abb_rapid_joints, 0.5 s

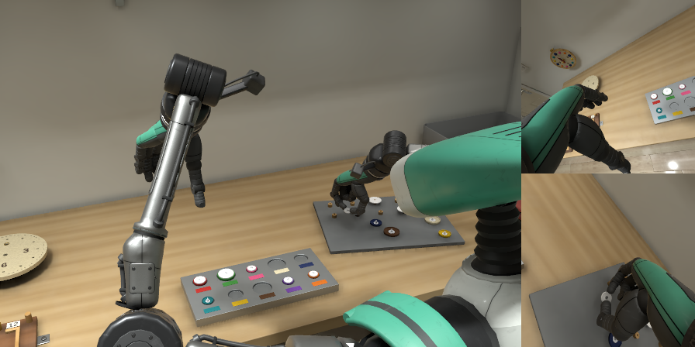R joints 103 59 -82 104 -113 67 -138, 612 -214 896, 0 1 -100, 99 12 0, 5, tips 18 32 107, 18 59 107, 7 44 67, -10 42 59, -22 40 54. L joints 121 59 -49 102 84 -115 38, 468 284 1186, 0 0 -100, -100 0 0, 96, tips 15 12 123, 21 -106 124, 4 -106 125, -13 -107 122, -28 -104 102. Torso joints 148. Base. Camera -242 613 1578, 75 -50 -44, -57 -82 -3
T_ROB_R: MoveAbsJ [103.0,58.7,-82.1,104.1,-112.8,67.2,-137.9], vmax, fine, tool0;
T_ROB_R: g_MoveTo 4.9;
T_ROB_R: Set_thumb [17.9,31.5,107.2];
T_ROB_R: Set_index [18.3,58.9,107.4];
T_ROB_R: Set_middle [6.6,43.9,66.6];
T_ROB_R: Set_ring [-10.0,41.6,59.4];
T_ROB_R: Set_little [-21.6,40.2,53.9];
T_ROB_L: MoveAbsJ [121.0,59.0,-48.9,102.0,83.8,-114.5,37.8], vmax, fine, tool0;
T_ROB_L: g_MoveTo 96.0;
T_ROB_L: Set_thumb [15.0,12.0,123.1];
T_ROB_L: Set_index [21.1,-105.7,124.2];
T_ROB_L: Set_middle [4.0,-106.2,125.3];
T_ROB_L: Set_ring [-12.5,-106.9,121.5];
T_ROB_L: Set_little [-28.1,-104.4,102.2];
Set_torso [148.5];
Set_base [0.0,0.0,0.0];

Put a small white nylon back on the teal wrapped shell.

T_ROB_R: MoveAbsJ [103.8,42.0,-82.8,104.0,-118.3,73.4,-125.5], vmax, fine, tool0;
T_ROB_R: g_MoveTo 1.6;
T_ROB_R: Set_thumb [17.5,32.8,105.3];
T_ROB_R: Set_index [19.0,56.4,106.8];
T_ROB_R: Set_middle [6.5,43.9,66.5];
T_ROB_R: Set_ring [-10.1,41.6,58.7];
T_ROB_R: Set_little [-20.8,40.1,54.6];
T_ROB_L: MoveAbsJ [120.9,59.1,-48.9,102.1,83.8,-114.5,37.9], vmax, fine, tool0;
